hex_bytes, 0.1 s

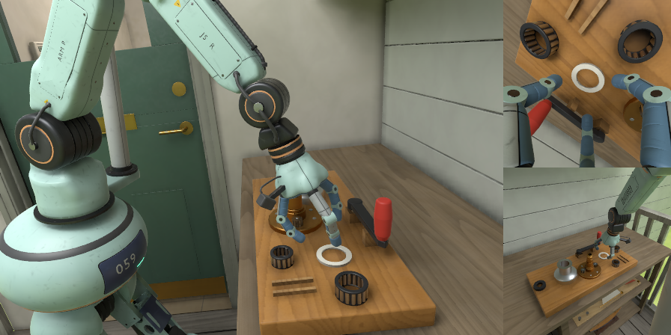R 96 316 496, 33 94 -9, -22 17 96, 75, tips 0 -46 146, 40 23 147, -39 23 146. Camera 414, -4 34 94, 99 11 0

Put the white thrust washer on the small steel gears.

7F57F88217DD8307F278D800800800800800800800800800
